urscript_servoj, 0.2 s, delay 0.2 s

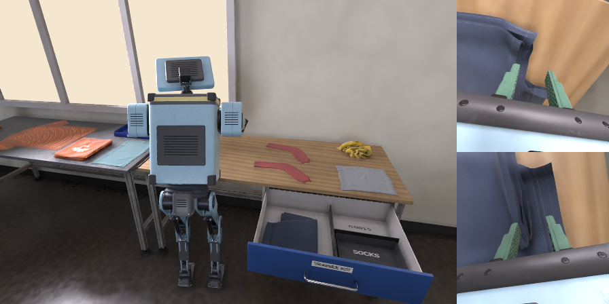R joints 87 8 -66 61 66 -69 -34, 633 15 253, 20 39 -90, 97 -21 13, 43. L joints 91 19 -64 51 -115 82 -73, 667 190 242, 11 -12 -99, 98 -17 13, 43. Torso joints 444. Base. Camera -1294 -332 1031, 90 8 -44, 7 -100 -3
servoj([1.5225, 0.1393, -1.1471, 1.0623, 1.1551, -1.2074, -0.6016]) # right
rq_move(155) # right
servoj([1.5803, 0.3260, -1.1086, 0.8946, -2.0027, 1.4345, -1.2787]) # left
rq_move(156) # left
set_torso([0.444])
set_base([0.000, 0.000, 0.0000])

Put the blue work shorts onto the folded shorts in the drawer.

servoj([1.5690, 0.1966, -1.1438, 1.2637, 1.1499, -1.3652, -0.4516]) # right
rq_move(141) # right
servoj([1.5943, 0.4394, -1.0819, 1.1413, -1.9532, 1.5543, -1.1621]) # left
rq_move(142) # left
set_base([0.000, 0.000, -0.0001])
